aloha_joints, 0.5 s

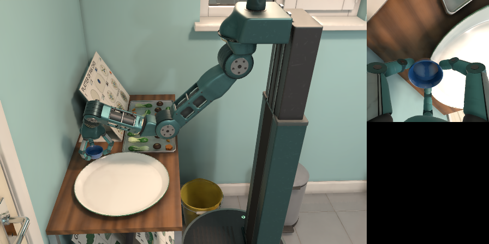R joints -7 39 76 -38 -96 -121, 605 -5 59, 1 0 -100, -46 89 -1, 60, tips 0 -40 147, 30 17 143, -35 20 145. Torso joints 601. Base. Camera 300 1148 935, -3 -84 -54, -100 3 1
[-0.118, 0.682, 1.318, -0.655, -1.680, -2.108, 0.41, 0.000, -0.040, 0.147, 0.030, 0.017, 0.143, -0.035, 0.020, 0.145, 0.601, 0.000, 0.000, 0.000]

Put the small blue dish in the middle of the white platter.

[-0.347, 0.472, 1.715, -0.676, -1.838, -2.232, 0.31, 0.000, -0.032, 0.144, 0.025, 0.014, 0.141, -0.026, 0.016, 0.143, 0.601, 0.000, 0.000, 0.000]
